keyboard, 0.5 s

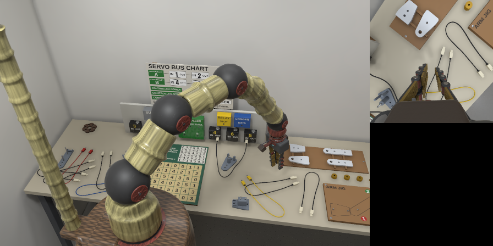R 359 1168 1115, 14 99 9, 50 1 -87, 21. Base. Camera 1264, -3 63 77, 100 5 0

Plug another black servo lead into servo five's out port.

> d54 f29 s43 e8
